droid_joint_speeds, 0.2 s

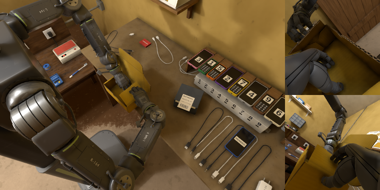R joints 1 39 -25 96 -59 58 89, 379 -109 932, 5 69 -72, 16 71 69, 46, tips 14 11 104, 18 69 105, 3 70 105, -11 70 102, -24 71 92. L joints 88 16 -143 98 7 0 69, 385 9 865, 0 0 -100, -1 100 0, 47, tips 12 -10 105, 18 -69 105, 3 -69 105, -11 -69 102, -23 -71 92. Torso joints 850. Base. Camera 167 -533 1668, 29 46 -84, 77 -64 -9

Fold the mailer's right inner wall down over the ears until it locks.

[0.34, 0.23, -0.43, 0.32, -0.72, -0.23, 0.68, 0.46, -0.006, -0.005, 0.005, 0.000, 0.000, 0.000, 0.000, 0.000, 0.000, 0.000, 0.000, 0.000, 0.000, 0.000, 0.000, 0.00, 0.00, 0.00, 0.00, 0.00, 0.00, 0.00, 0.46, 0.000, 0.000, 0.000, 0.000, 0.000, 0.000, 0.000, 0.000, 0.000, 0.000, 0.000, 0.000, 0.000, 0.000, 0.000, 0.000, 0.000, 0.000, 0.00]
